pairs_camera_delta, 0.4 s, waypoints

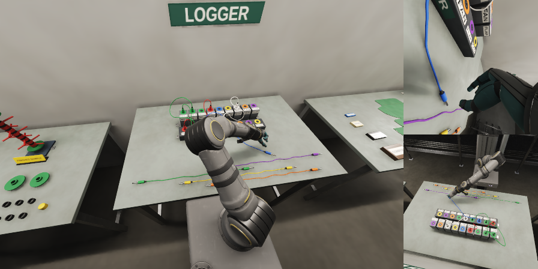R 353 46 754, 60 70 39, 45 -69 56, 14, tips 13 21 104, 12 58 105, 5 36 62. Base. Camera 1545, 0 -64 -77

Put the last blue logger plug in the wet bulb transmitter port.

position x=+29 y=+47 z=+38 rotation rx=-2.0 ry=+1.3 rz=-2.4 grip=+1 thumb thumb_x=+0 thumb_y=-1 thumb_z=+0 index index_x=+0 index_y=+0 index_z=+0 middle middle_x=+0 middle_y=+0 middle_z=+0 | base forward=+0 left=+0 turn_left=+0.0
